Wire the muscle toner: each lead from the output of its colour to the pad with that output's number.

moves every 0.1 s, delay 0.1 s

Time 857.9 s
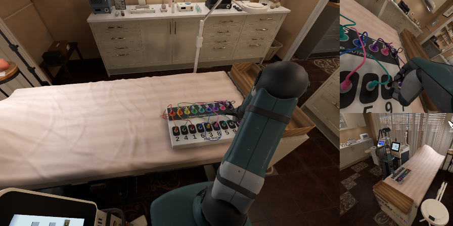C548 R599679390500600500548500588000t517535606i519553608m506544573e566554320 E488549

R500509499t501506498i501495497m500499498
R499509499i501494498m500500498
R499510499
Rt501508497i501493497m500500498
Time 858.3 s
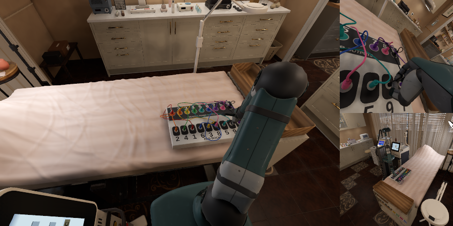C548 R599681390500600501548499588000t518535606i519553607m506544571e566554320 E488549

hold
Rt501509496i501492496
hold
Rm500500499
R500504499t500502501i500499500m500500501
R501502500500500500500t498489505i498515504m500500502
R501501500t497480506i496526505
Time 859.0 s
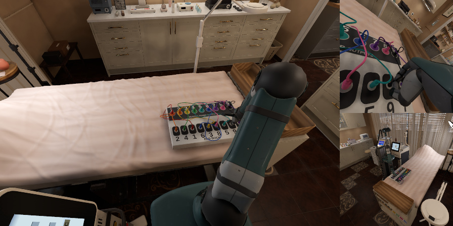C548 R599681390500600500547500588000t517535606i519553607m506544569e566555321 E488549

Rt496478505i496528504m500500502
Rt499486502i497523501m500500504
R500499500t500493500i498516499m500499504
Ri499511499m500499504
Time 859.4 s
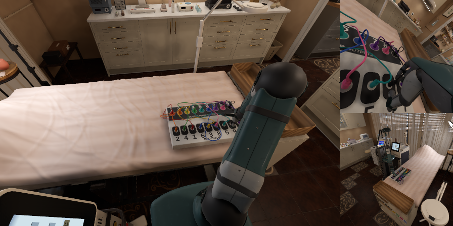C548 R599681390500600500547499588032t514515611i515580612m506544573e566555320 E488549

R500499501t501499499i500506499
Ri500502500
R501499500i500499500m499501500
R501499500i500497500m499501499
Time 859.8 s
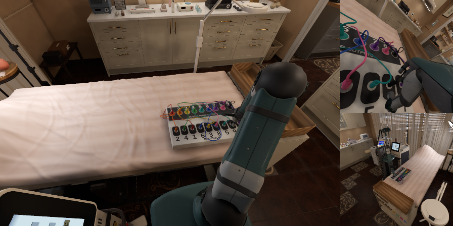C548 R599681390500600501547499588038t515512611i515589611m506543576e566554320 E488549

Ri500497500
Ri500496500
Ri500496500m500500499
R500499500i500496500m501500499
R500498500
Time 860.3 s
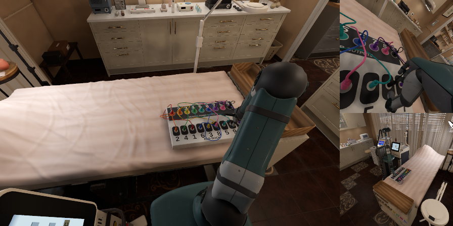C548 R599681390500600501547499588036t515512611i515584611m505544575e566554320 E488549

R500496500i500497501
R500493500
R500489500
R500485500
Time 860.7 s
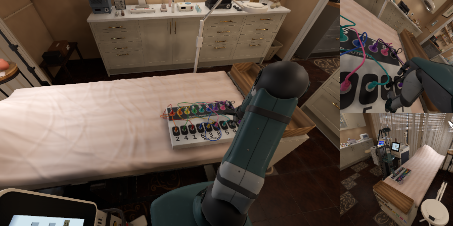C548 R599678390500600501547499588034t515512611i515580612m506544574e565553319 E488549

R500479500
R500474500
R500473499
R500472499i500501499
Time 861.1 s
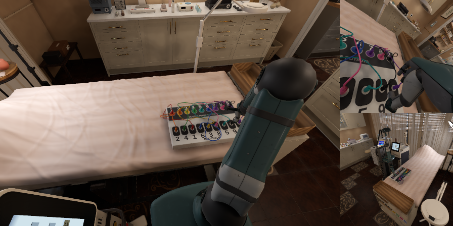C548 R599669390500600501547499588034t515512611i515580612m506544574e563549314 E488549

R501465500
R504457501i500501500
R515455502500503500500
R529460504500505500500
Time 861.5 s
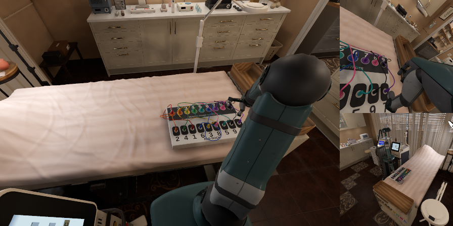C548 R601652390501600501548499588035t515512611i515581612m506544574e559542306 E488549

R541470506499506500500
R548478507499507500500
R551483507500508500500
R551484507500507500500
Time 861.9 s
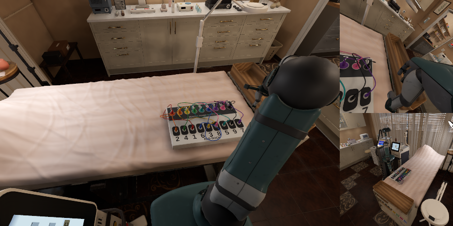C548 R618640393500600500556500583035t515512611i515581612m506544574e561542303 E488549

R549484506500506500500
R544485505500505500500
R536488504500504499500
R526492503501503499500
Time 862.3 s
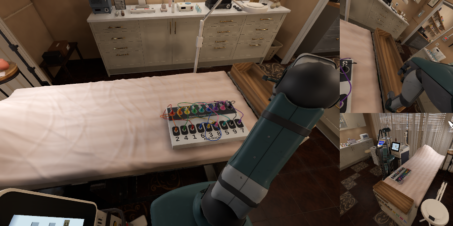C548 R638633396499600499564501577035t515512611i515581612m506544574e570547307 E488549

R514496501
hold
R501500499500500500500
hold
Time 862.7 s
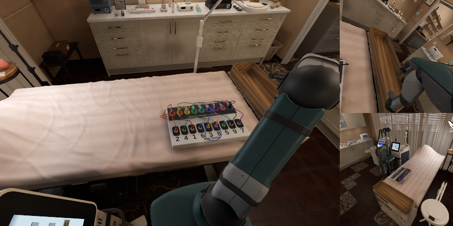C548 R643632396500600500565500576035t515512611i515581612m506544574e573550309 E488549

hold
hold
R500499500
hold
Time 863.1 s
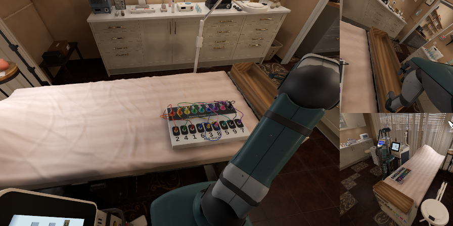C548 R643632396500600500565500576035t515512611i515581612m506544574e573550309 E488549

hold
hold
hold
hold
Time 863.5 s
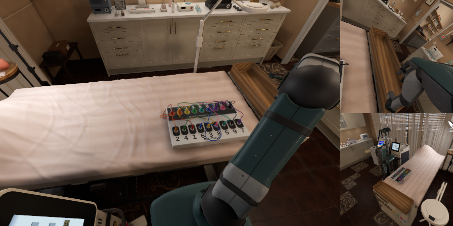C548 R643632396500600500565500576035t515512611i515581612m506544574e573550309 E488549

done
